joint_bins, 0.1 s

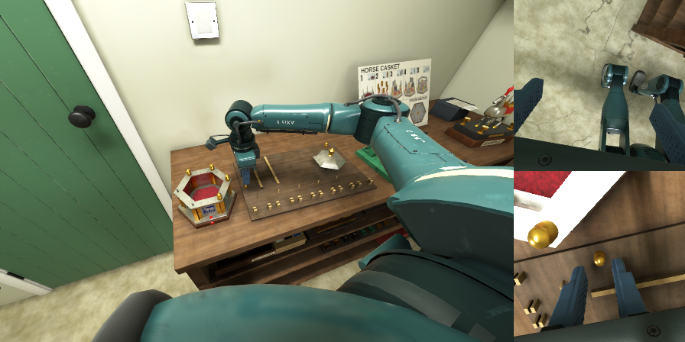R joints 81 45 -88 96 -97 87 -25, 484 -213 58, 0 -1 -100, 97 -23 0, 26. L joints -7 130 21 133 127 -71 47, 304 263 233, 1 0 -100, 0 -100 0, 110. Torso joints 368. Base. Head -29 43. Camera 101 -41 481, 63 -36 -69, -49 -87 0

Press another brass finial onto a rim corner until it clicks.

128 128 128 128 128 128 128 61 128 128 128 128 128 128 128 255 128 128 128 128 128 128
